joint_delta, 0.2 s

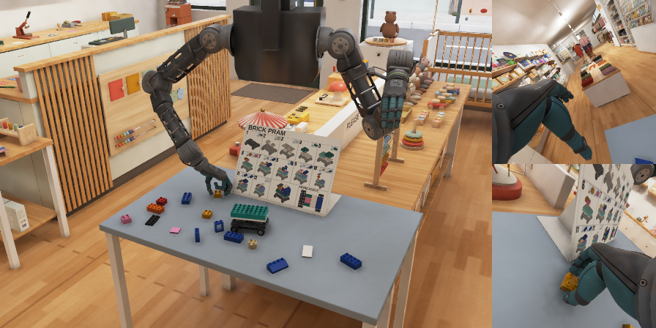R joints 0 58 -57 107 79 -47 -84, 196 -202 22, -4 -1 -100, -31 95 0, 44, tips 15 17 125, 24 76 126, 7 77 126, -10 41 66. L joints 2 26 36 134 44 -90 -4, 449 437 466, 34 -1 -94, -94 0 -34, 96, tips 15 12 123, 21 -106 124, 4 -106 125, -13 -107 122. Torso joints 521. Base. Camera 1817 449 959, -86 -28 -42, -30 95 -2

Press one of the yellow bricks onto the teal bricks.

R500500500500500500500488t500506500i500493500m500494500r500500500
